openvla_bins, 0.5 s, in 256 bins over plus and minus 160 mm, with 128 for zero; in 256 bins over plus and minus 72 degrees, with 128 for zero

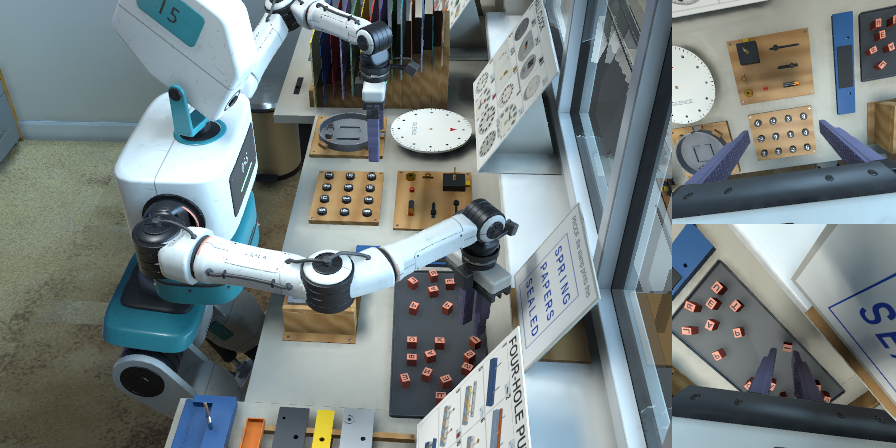R 267 194 1552, 4 78 63, 55 51 -66, 28. L 95 -197 1863, 5 78 62, -12 62 -77, 128. Base. Camera 1958, -5 -78 -62

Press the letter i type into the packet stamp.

134 139 134 128 129 130 56 128 128 128 128 128 128 255 128 128 128
